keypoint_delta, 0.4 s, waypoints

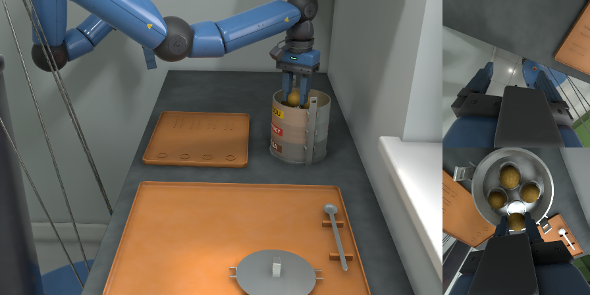R 188 504 1273, 0 100 0, 84 0 -54, 35. L -219 527 1656, 13 99 11, 13 9 -99, 94. Base. Camera 1494, 0 45 89, 100 0 0

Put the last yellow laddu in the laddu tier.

R500539501494500503506500496 L500500500 B500500500
